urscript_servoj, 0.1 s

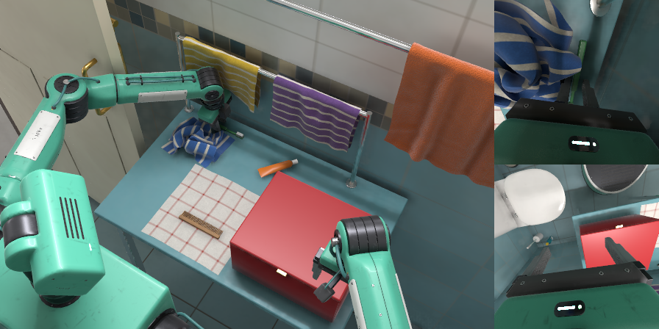R joints 12 109 11 128 -61 95 -141, 361 -407 307, 0 0 -100, 0 100 0, 110. L joints 87 24 -102 65 86 -70 -46, 764 175 21, 16 0 -99, 99 2 16, 23. Torso joints 557. Base. Camera -87 -480 1328, 48 31 -82, 53 -85 -1
servoj([0.2021, 1.9074, 0.1895, 2.2393, -1.0627, 1.6598, -2.4529]) # right
rq_move(0) # right
servoj([1.5152, 0.4235, -1.7788, 1.1390, 1.5057, -1.2176, -0.8060]) # left
rq_move(201) # left
set_torso([0.557])
set_base([0.000, 0.000, 0.0000])

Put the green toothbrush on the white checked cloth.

servoj([1.5095, 0.4239, -1.7795, 1.1390, 1.5017, -1.2129, -0.8051]) # left
set_base([0.000, 0.000, -0.0004])
